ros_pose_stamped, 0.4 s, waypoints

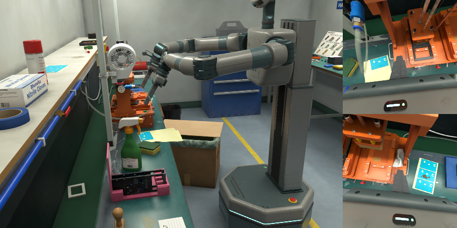R 746 -288 148, 50 1 -87, 0 -100 -1, 0. L 736 52 142, 50 0 -86, 1 -100 0, 0. Base. Camera 780 1656 632, -10 -94 -33, -99 12 -3
right_pose: {position: {x: 0.7464, y: -0.2883, z: 0.1483}, orientation: {x: -0.966, y: 0.000, z: -0.258, w: 0.007}}
right_gripper: {position: 0.0000}
left_pose: {position: {x: 0.7364, y: 0.0517, z: 0.1419}, orientation: {x: -0.966, y: -0.003, z: -0.260, w: 0.001}}
left_gripper: {position: 0.0000}
base: {forward: 0.0000, left: 0.0000, turn_left: 0.000}

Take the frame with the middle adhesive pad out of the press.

right_pose: {position: {x: 0.6784, y: -0.2368, z: 0.2044}, orientation: {x: -0.958, y: 0.031, z: -0.257, w: 0.120}}
right_gripper: {position: 0.0150}
left_pose: {position: {x: 0.7449, y: -0.0097, z: 0.1745}, orientation: {x: -0.982, y: -0.003, z: -0.187, w: 0.000}}
left_gripper: {position: 0.0124}
